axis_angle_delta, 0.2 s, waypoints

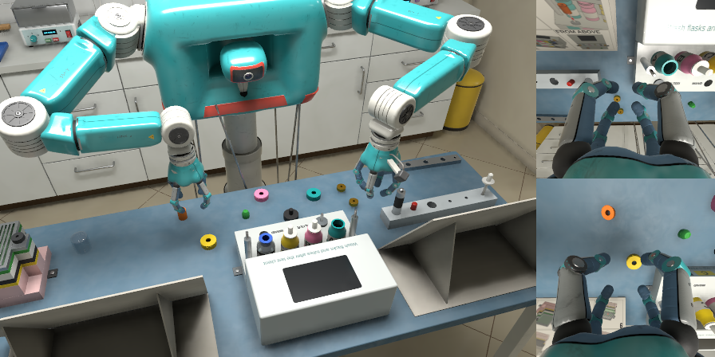R 291 -181 130, -1 1 -100, 71 70 0, 58, tips 0 -36 123, 36 0 123, 0 36 123, -36 0 123. L 429 229 188, 0 -2 -100, 71 -71 1, 30, tips 0 22 123, 22 0 123, 0 -22 123, -21 0 123. Base. Camera 1069 -172 838, -74 18 -65, 25 97 -2

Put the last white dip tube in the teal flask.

right position: 0.0 -0.1 0.0; rotation: -0.59 0.79 0.18 0.3; gripper: 5.7; thumb: 0.0 0.0 0.0; index: 0.0 0.0 0.0; middle: 0.0 0.0 0.0; ring: 0.0 0.0 0.0
left position: -1.3 10.1 -1.1; rotation: -0.17 0.97 -0.19 0.4; thumb: 0.0 0.0 0.0; index: 0.0 0.0 0.0; middle: 0.0 0.0 0.0; ring: 0.0 0.0 0.0
base: 0.1 0.0 0.0
